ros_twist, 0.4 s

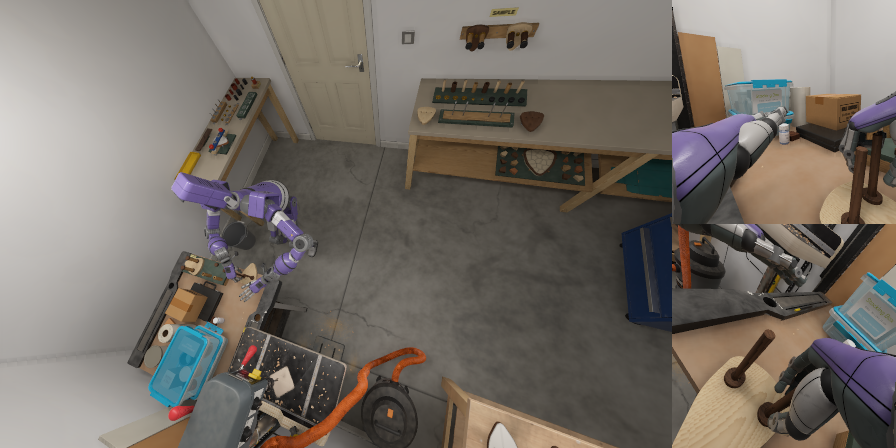R 476 -14 67, 0 0 -100, 93 37 0, 25, tips 15 27 125, 23 67 125, 6 67 125, -10 41 63. L 515 130 99, 11 -65 -75, -89 28 -37, 30, tips 56 -104 74, 27 -144 97, 4 -153 102, -18 -144 97. Base. Camera 472 1034 1553, -31 -30 -90, -29 93 -21

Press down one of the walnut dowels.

right_twist: {linear: {x: 0.000, y: 0.001, z: 0.037}, angular: {x: 0.00, y: 0.00, z: 0.00}}
right_gripper: {position: 0.026}
right_thumb: {thumb_x: 0.000, thumb_y: 0.000, thumb_z: 0.000}
right_index: {index_x: 0.000, index_y: 0.000, index_z: 0.000}
right_middle: {middle_x: 0.000, middle_y: 0.000, middle_z: 0.000}
right_ring: {ring_x: 0.000, ring_y: -0.002, ring_z: 0.003}
left_twist: {linear: {x: 0.000, y: 0.000, z: 0.000}, angular: {x: 0.00, y: 0.00, z: 0.00}}
left_gripper: {position: 0.030}
left_thumb: {thumb_x: 0.000, thumb_y: 0.000, thumb_z: 0.000}
left_index: {index_x: 0.000, index_y: 0.000, index_z: 0.000}
left_middle: {middle_x: 0.000, middle_y: 0.000, middle_z: 0.000}
left_ring: {ring_x: 0.000, ring_y: 0.000, ring_z: 0.000}
cmd_vel: {linear: {x: 0.000, y: 0.000}, angular: {z: 0.000}}
